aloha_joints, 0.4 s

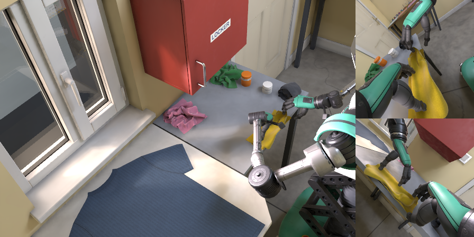R joints 28 68 -72 140 -25 -53 82, 377 -111 808, 40 13 -91, 85 31 42, 46, tips 15 17 124, 21 77 125, 4 77 125, -13 78 122, -28 80 109. L joints 56 43 -69 107 74 -54 -25, 428 26 789, 1 -2 -100, -20 98 -2, 87, tips 15 5 124, 21 -98 125, 3 -98 125, -13 -99 122, -28 -99 105. Torso joints 232. Base. Camera -88 1105 2169, 48 -48 -73, -77 -63 -9
[0.969, 0.758, -1.203, 1.875, 1.289, -0.934, -0.433, 0.91, 0.015, 0.005, 0.124, 0.021, -0.098, 0.125, 0.003, -0.098, 0.125, -0.013, -0.099, 0.122, -0.028, -0.099, 0.105, 0.492, 1.193, -1.250, 2.449, -0.440, -0.923, 1.432, 0.47, 0.015, 0.017, 0.124, 0.021, 0.077, 0.125, 0.004, 0.077, 0.125, -0.013, 0.078, 0.122, -0.028, 0.080, 0.109, 0.232, 0.000, 0.000, 0.000]

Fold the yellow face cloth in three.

[0.952, 0.749, -1.211, 1.853, 1.278, -0.913, -0.449, 0.91, 0.015, 0.005, 0.124, 0.021, -0.098, 0.125, 0.004, -0.098, 0.125, -0.013, -0.099, 0.122, -0.028, -0.099, 0.105, 0.491, 1.193, -1.250, 2.449, -0.441, -0.922, 1.433, 0.47, 0.015, 0.017, 0.124, 0.021, 0.077, 0.125, 0.004, 0.077, 0.125, -0.013, 0.078, 0.122, -0.028, 0.080, 0.109, 0.232, 0.000, 0.000, 0.000]
